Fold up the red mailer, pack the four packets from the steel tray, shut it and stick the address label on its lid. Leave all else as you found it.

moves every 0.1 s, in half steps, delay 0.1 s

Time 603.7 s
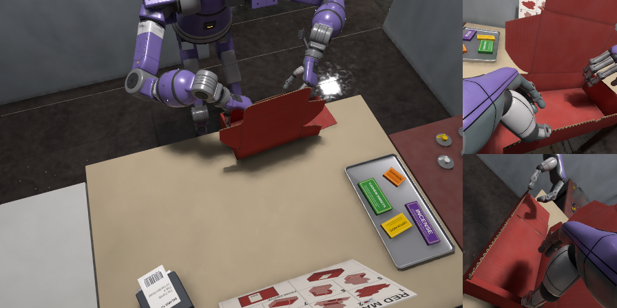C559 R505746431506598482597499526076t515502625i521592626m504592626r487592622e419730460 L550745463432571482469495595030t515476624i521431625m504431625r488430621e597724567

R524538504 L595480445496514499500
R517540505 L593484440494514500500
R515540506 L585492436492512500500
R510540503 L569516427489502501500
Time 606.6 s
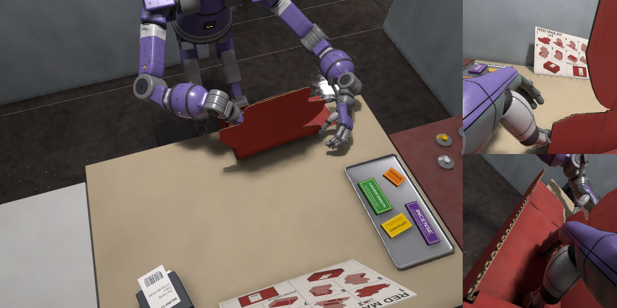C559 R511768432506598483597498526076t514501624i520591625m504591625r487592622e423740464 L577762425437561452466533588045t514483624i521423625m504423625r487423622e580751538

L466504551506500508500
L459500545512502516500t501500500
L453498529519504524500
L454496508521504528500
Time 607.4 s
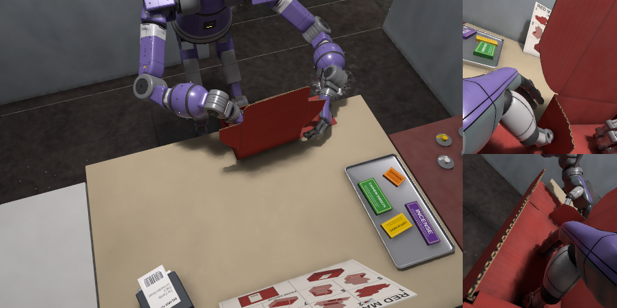C559 R511768432506598483597498526076t514501624i520591625m504591625r487592622e423740464 L558760434421551466463505593045t514483624i521423625m504423625r487423622e583750547

L454494471510500511500t501488500i500512500m500512500r500513500
L461498469t501498500i500502500m500501500r500504500
L474502474t502499499m500497499
L487502486t502499499i500497500
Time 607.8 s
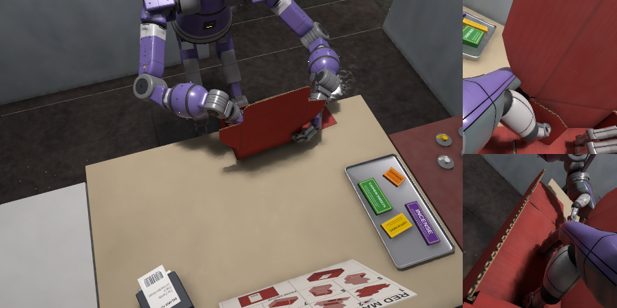C559 R511768432506598483597499526076t514501624i519591625m504591625r487592622e423740464 L548759428417547469463496593027t514474624i521433625m504432625r487434622e581751540

Lt501493498i499504499m500503499r500501500
Lm500504500r500504500
Lt501495499
Lt501496500
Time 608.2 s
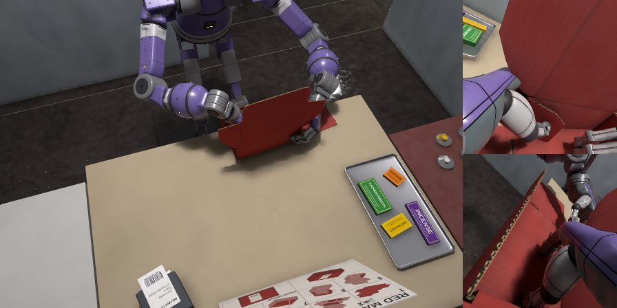C559 R511768432506598482597499525076t514500624i519591625m504591625r487592622e423740464 L548759428417546469463496593021t515471623i520435624m504434625r487436622e580751539

Lt501495500i500502500m500501500
Lt501494499i500502500m500502500r500501500
Lt501493498i500504499m500503499r500502500
Lt501492498i500504499m500504499r500503500
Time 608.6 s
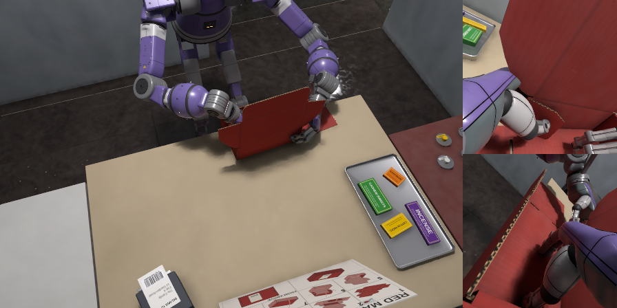C559 R511768432506598482597499525076t514500624i519591625m504591625r487592622e423740464 L548759427417546469463496593016t516467623i520437624m504435625r487437622e580751539

Lt501492498i500504499
Lt500493498i500504499m500503500r500504499
L500502500t500498499i500502500m500501500r500502499
L506502508t500503501i500499500m500499500r500499500
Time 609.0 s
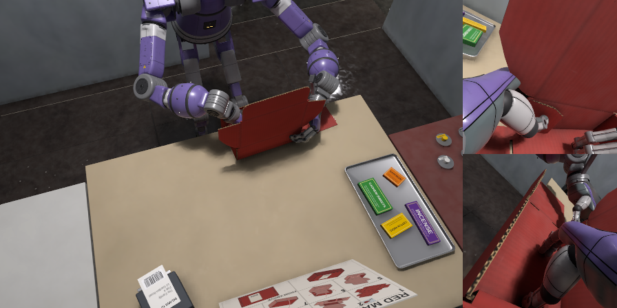C559 R511768432506598483597499525076t514500624i519591625m504591625r487592622e423740464 L548759427417546468463496593007t516461621i520440624m504439624r487439622e580751539

L513500512t500505501i500498500m500498500r500498500
L519500515t500504501i500498500m500497500r500498500
L532502519t500503500i500498500m500498500r500498500
L551504526t500503500i500498500m500498499r500498499
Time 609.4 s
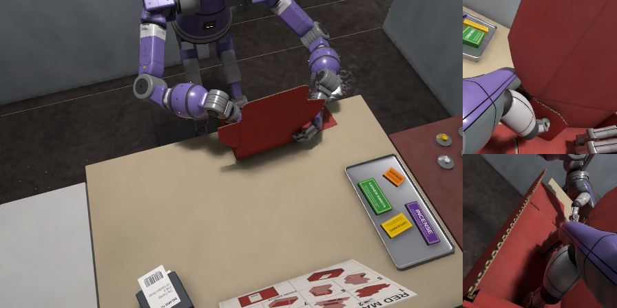C559 R511768432506598483597499525076t514501624i519592625m504591625r487592622e423740464 L550759430417547469463497593017t516467623i521435625m504434625r487434623e581751541

L572502532502500501500t500512501i500491500m500491500r500489499
L586502535504500501500t499515501i500487500m500488500r501489499
L598500536506500502500t499512501i500488500m500491500
L604502536508500502500i500496500m500497500
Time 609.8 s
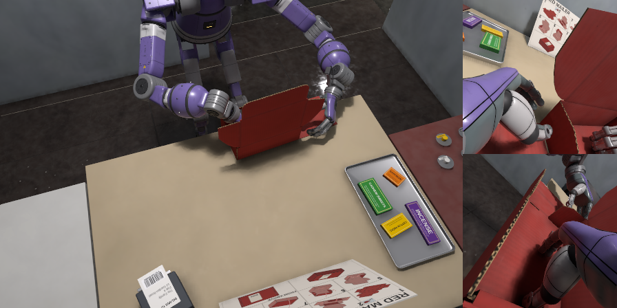C559 R511768432506598482597499525076t514501624i519591625m504591625r487592622e423740464 L565759437417547469463495593040t515479624i521424625m504424625r487424622e585748547

L585500529508500502500i500501501
L548500515
Lt500501500r500501500
hold
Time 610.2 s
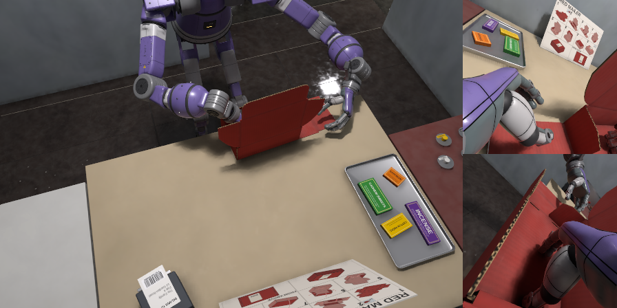C559 R511768432506598483597499525076t514501624i519591625m504591625r487592622e423740464 L579759442417547471463491593045t515482624i521423626m504423625r488422622e588744549

hold
hold
L487502542498500499500
L471504585494500498500
L461502608494500498500e508482626
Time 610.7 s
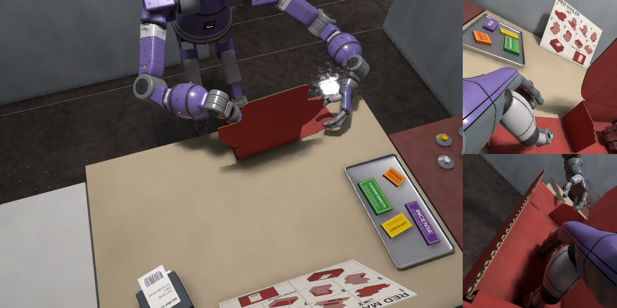C559 R511768432506598483597499525076t514501624i520591625m504591625r487592622e423740464 L577759448417548471463492592045t515483624i521423626m504423625r488423622e588744552

L461502606494502498500
L461502606494502498500
L461502606494502498500
L461502608494502498500
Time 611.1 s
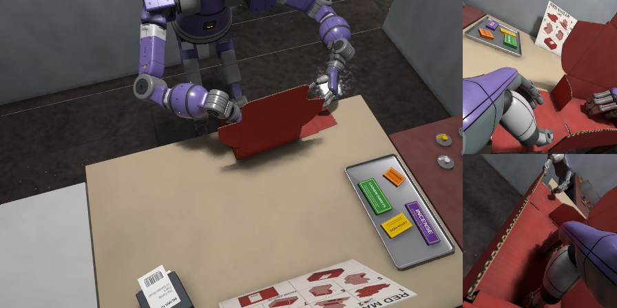C559 R511768432506598483597499525076t513501624i519591625m504591625r487592622e423740464 L569759470418548468462498593045t515483624i521423626m504423625r488423622e587741578

L458502603494504498500
L438502568
L422502527498502501500
L436502475498502501500
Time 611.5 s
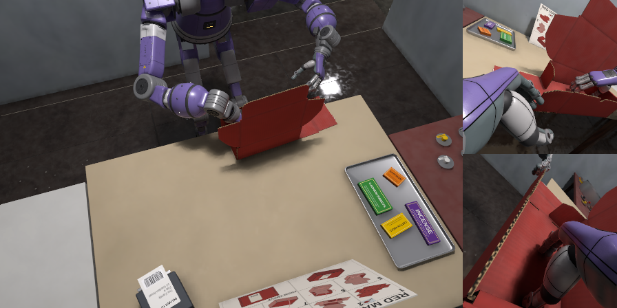C559 R511768432506598482597499525076t513501624i519591625m504591625r487592622e423740464 L558759487419548467463501593045t515483624i521423626m504423625r488423622e575743597

L468502435
L488502414498500499500
L490502414m500500501
L474500427
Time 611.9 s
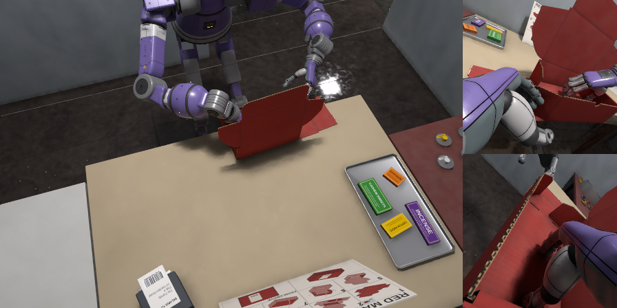C559 R511768432506598483597499525076t513501624i519591625m504591625r487592622e423740464 L551759475418547467464503593045t515483624i521423626m504424625r488423622e581743590

L456500439t500498501i500503500m500502501r500503500
L443500458t500492500i501506500m500508500r500509500
L441502474t500488500i501512500m500513500r500512500
L446502486t500488500i500505500m500512500r500511500
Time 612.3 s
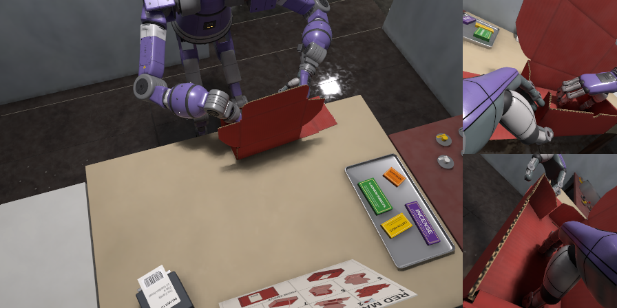C559 R511768432506598483597499525076t513501624i519591625m504591625r487592622e423740464 L541759464418547467464503593035t515479624i521429626m504428626r488429622e585744577

L455502492t500498499i500500499m500499499r500503500
L472502497t501500499i500499499m500495499
Lt501493498i500506499m500501499r500499500
Lt501491498i500509499m500506499r500506500
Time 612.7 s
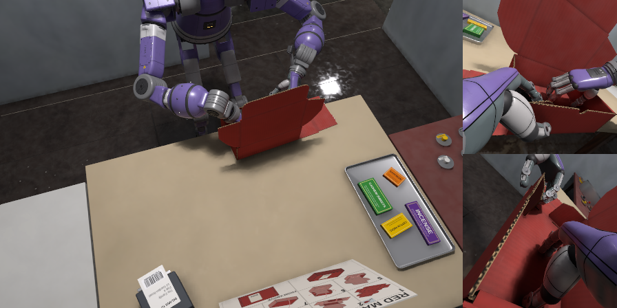C559 R511768432506598483597499525076t513501624i519591625m504591625r487592622e423740464 L534759463419547466464503593026t515472624i521432625m504431625r488434622e582750573

Lt500491498i500509499
Lt500494499
Lt500495499i500505499m500502500
Lt500495499i499505499m500502500r500502500
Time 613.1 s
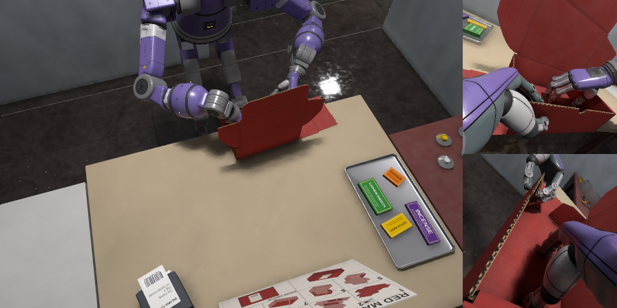C559 R511768432506598483597499525076t513501624i519591625m504591625r487592622e423740464 L533759463418547467464503593009t516463622i521440624m504438624r488440622e582750573

Lt501493498i499506498m500503499
Lt501492497i499507498m500503499r500502500
Lt501494498i500506498r500502500
Lt500497500i500504499m500501501
Lt500499500i500503500m500500501
L511500499t500499500i500501500m500499500r500500499
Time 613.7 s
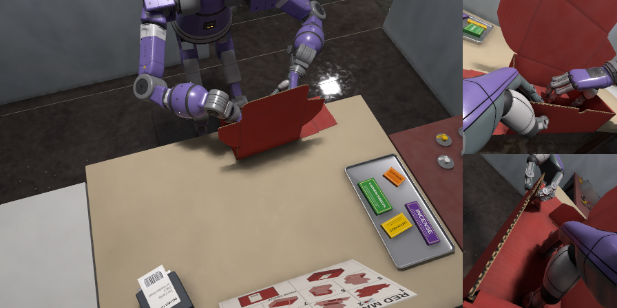C559 R511768432506598483597499525076t513501624i519591625m504591625r487592622e423740464 L533759463419547467464503593006t516462622i521441625m504441624r488443622e582750573

L519500499t500500499i500499500r500499500
L525502498t500500499m500498499r500498500
L529502499t500500499i500498500m500498500r500497500
L546500506t500500499i500498499m500497500r500496500
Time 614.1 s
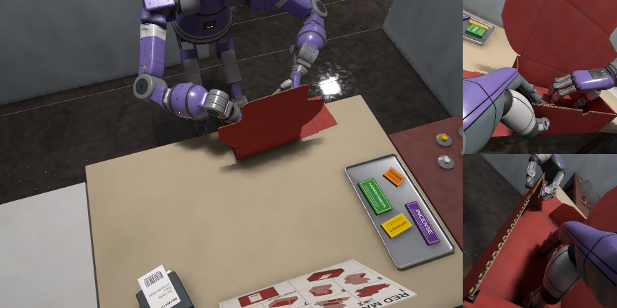C559 R511768432506598482597499525076t513501624i519591625m504591625r487592622e423740464 L536759463418547467464503593011t516465623i521439625m504440624r488442622e584748574

L564500515t500503500i500494500m500494501r500492500
L581502524498500499500t499512501i500486500m500488501r500489500e509468537
L590502528496500499500t499516500m500487501r500485500e489494541
L598502535494500498500t499513501r500490500
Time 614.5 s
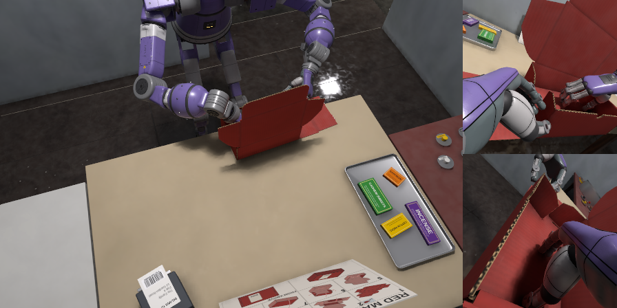C559 R511768432506598483597499525076t513501624i519591625m504591625r487592622e423740464 L548759466419547466463504593024t516471623i521432625m504433624r488434622e587741579

L598500536493502496500t500506500i500497500r500493500
L566500526494502498500t500501501
hold
hold
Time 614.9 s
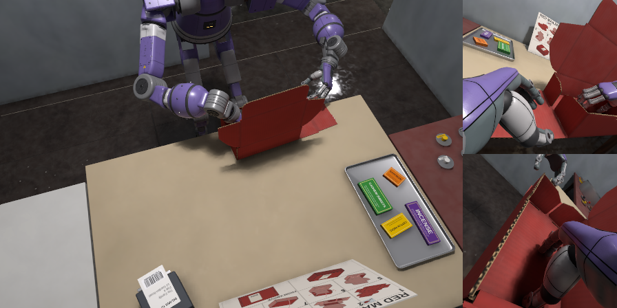C559 R511768432506598482597499525076t513501624i519591625m504591625r487592622e423740464 L566758473419547464464509593045t515484624i521424625m504424625r488423622e582744585

L501502498
L501502498499500498500t500502500i500497500m500497500r500498500
L500506500491498485500t500507500i500492501m500492501r500493500
L497508503484498475500
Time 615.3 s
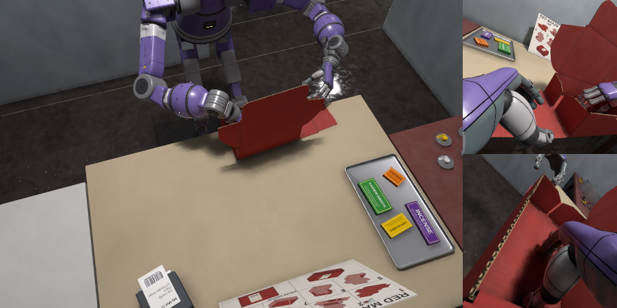C559 R511768432506598483597499525076t513501624i519591625m504591625r487592622e423740464 L567759473419547464464509593046t515484625i521423625m504423625r488422622e582744586

L497508505481498470500i500496500m500495500
L497510505480498468500
L497510503478498467500
L497510503478500467500
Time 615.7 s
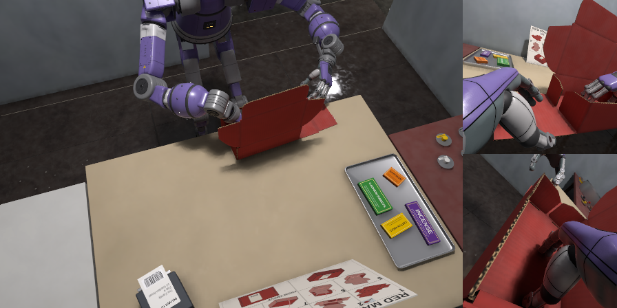C559 R511768432506598483597499525076t513501624i519591625m504591625r487592622e423740464 L566760474431557456467528590059t515490625i521416626m504416625r488416622e577748589

L497510505480500468500
L496512507480498468500
L497512505479498470500
L497512505479498470500
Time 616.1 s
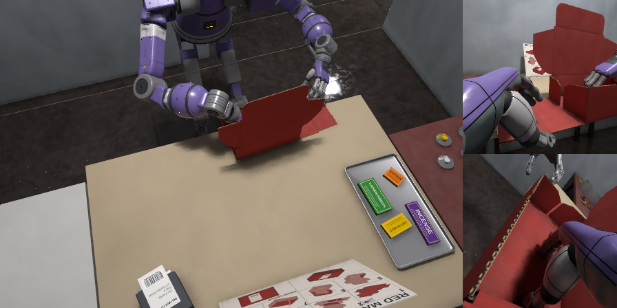C559 R511768432506598483597499525076t513501624i519591625m504591625r487592622e423740464 L566763475446565446475549584059t515490625i521416625m504415625r488416622e570753592

L495512505478498467500
L495512505480498468500
L497512505480498468500
L497512505480500468500
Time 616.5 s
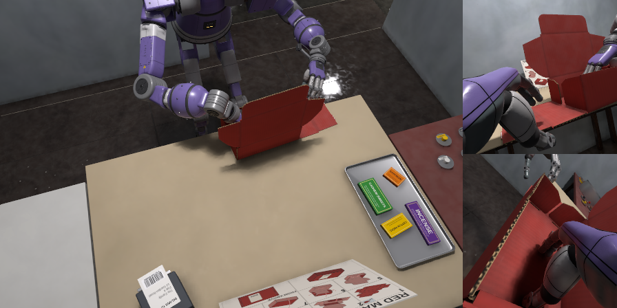C559 R511768432506598483597499525076t513501624i519591625m504591625r487592622e423740464 L566765476462566435487566574059t515490625i521416625m504415625r488416622e560759594

L497514505478500467500
L496514501479498470500
L499512489481498472500
L501510473483500479500
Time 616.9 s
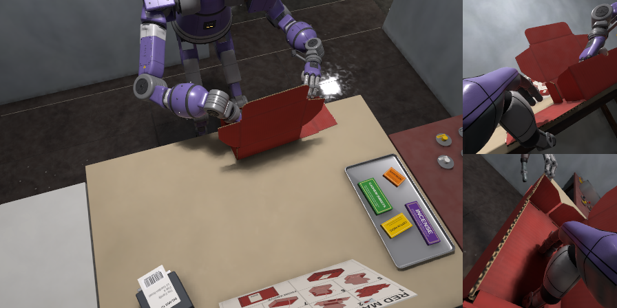C559 R511768432506598483597499525076t513501624i519591625m504591625r487592622e423740464 L565767477478562425503577563059t515490625i521416625m504415625r488416622e548766594

L505506458487500488500
L507498452
L506474462501502498500
L502452476505508497500
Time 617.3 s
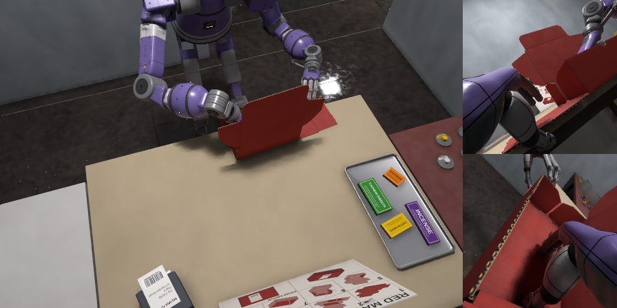C559 R511768432506598483597499525076t513501624i519591625m504591625r487592622e423740464 L566768470484557419511582556059t515490625i521416625m504415625r488416622e545770586

L503440480512514495500
L502440476517520492500
L500444469520526489500e614440462
L497448464520530487500
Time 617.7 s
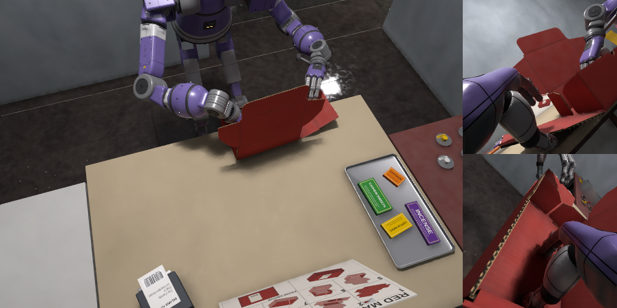C559 R511768432506598482597499525076t514501624i519592625m504591625r487592622e424740464 L566757466479563425519577560062t516493625i521416625m504415625r488416622e562764583

L491456464519532484500t498497500
L484462467517532484500
L477466469515532483500
R496524501503498503500 L473468470513532483500t499498500
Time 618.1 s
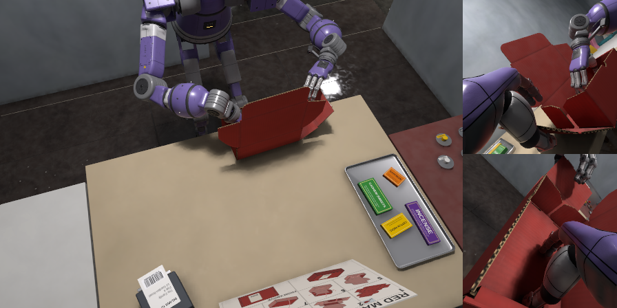C559 R511768432506598482597499525075t514502624i518592625m504591625r487592622e424740464 L564748460472575440541566563060t515491624i521416625m504415625r488416622e581752571

L465472470511532482500
L459476468511532480500
L449478468510532478500
L440482468508532477500
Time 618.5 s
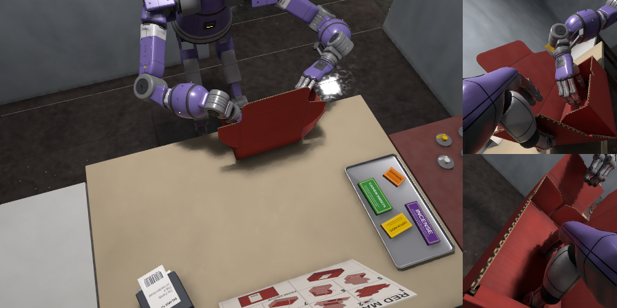C559 R511768432505598483597499525075t514502624i518592625m504591625r487592622e424740464 L557742454470584454562554557060t514491624i521416625m504415625r488416622e589743556

L434486468506530477500
R498524501 L443488472504528478500
L499486498499522487500
L564486525495514497500t500497500
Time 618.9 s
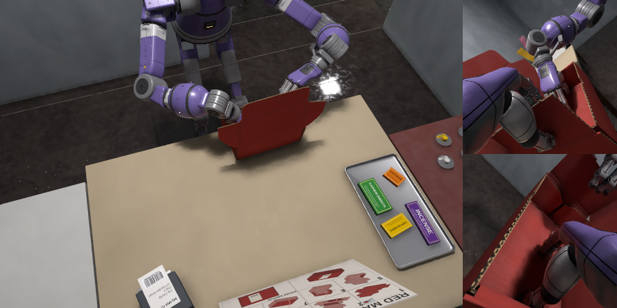C559 R511768432505598483597499525075t514502624i518593625m504591625r487592622e424740464 L545739449476590464581539544060t514491624i521416625m504415625r488416622e589739538

L601488541493510502500
L608492543493508502500
L606498539t501499500
L608506539501502498500t501501500
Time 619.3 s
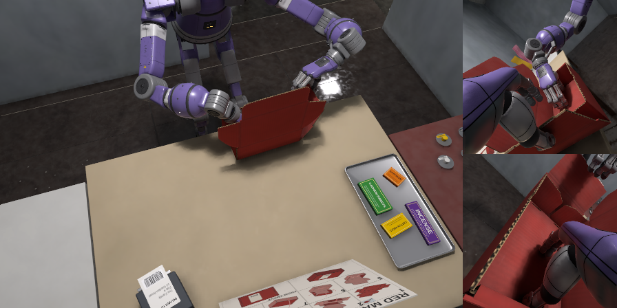C559 R511768432505598483597499525075t514502624i518592625m504591625r487592622e424740464 L561736456474589463585540534058t515489624i521416625m504415625r488416622e592736544

L608512539
L606518539501500496500t500502500
L598536535501500496500
L582558528503500497500
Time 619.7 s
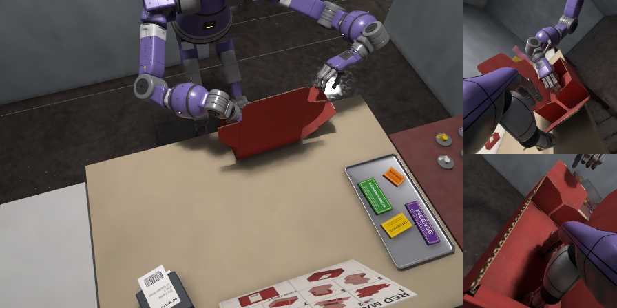C559 R511768432505598483597499525075t514502624i518592625m504591625r487592622e424740464 L583738464474589462586539533059t515490624i521416625m504415625r488416622e595732550

L555586519e496510515
L523596508
L506570502
hold
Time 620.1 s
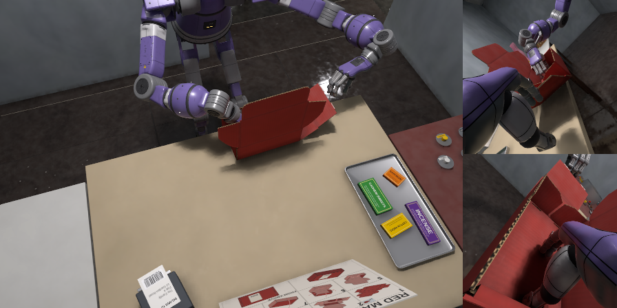C559 R511768432505598483597499525075t514502624i518592625m504591625r487592622e424740464 L594753469475590463586538533060t515491624i521416625m504415625r488416622e594734553

hold
hold
hold
L479510478492500506500
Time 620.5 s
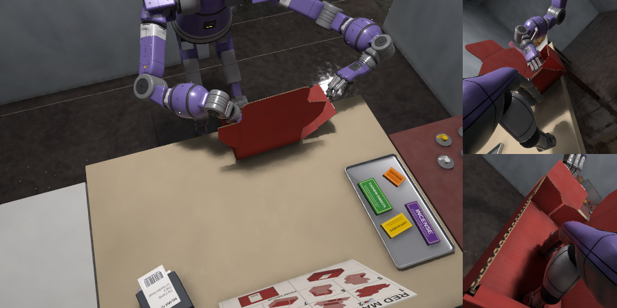C559 R511768432505598483597499525075t514502624i518592625m504591625r487592622e424740464 L594756469476590463587537534060t515491624i521416625m504415625r488416622e593735553

L459512460486502513500
L446488461485502519500
L446456471488500522500
L440446476492500521500
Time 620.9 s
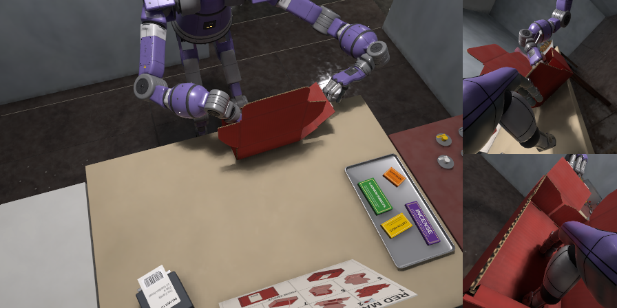C559 R511768432505598483597499525075t514502624i518592625m504591625r487592622e424740464 L587756463469585457584546530060t515491624i521416625m504415625r488416622e591740550

L432452474495500519500
L427464472494500515500e489518495
L423472471494500513500e489518495
L421484471
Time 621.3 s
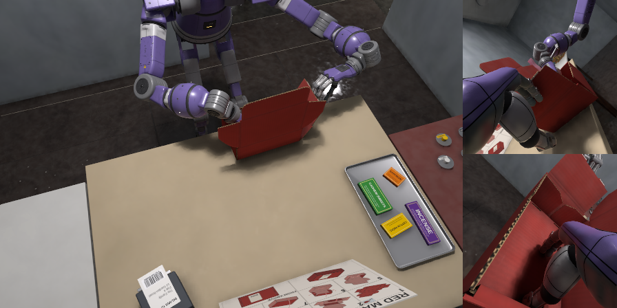C559 R511768432505598483597499525075t514502624i518592625m504591625r487592622e424740464 L573746458458578453577558527060t515491624i521416625m504416625r488416622e588743549

L423494471
L426508474502500494500
L430516475506500487500i500499500
L436524475508500477500
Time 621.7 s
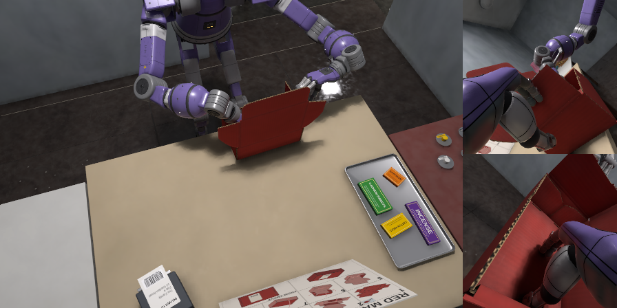C559 R511768432505598483597499525075t514502624i518592625m504591625r487592622e424740464 L557744452457577452576559527059t515491624i521417625m504416625r488416622e586746546

L446530479510500470500
L459532483511500466500i501496500
L474532489512500464500i501496500
L486532492514500462500
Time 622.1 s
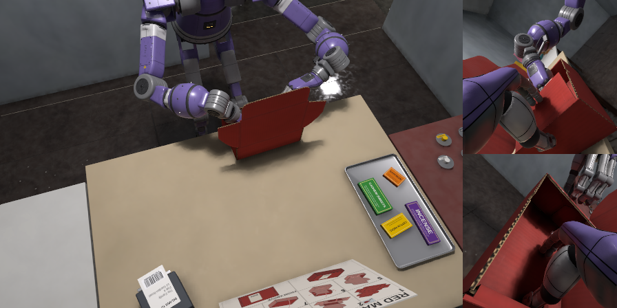C559 R511768432505598483597499525075t514502624i518592625m504591625r487592622e424740464 L547750449473587458586542531060t515491624i521416625m504416625r488416622e586744541

L491532494514500464500t500497500i500503500m500503500r500503500
L499534487513500466500t500492500i500510500m500508500r500505500
L505536483512500470500t500496500i500502500m500501500
L510530484510500480500t500494500i500502500m500499500r500503500
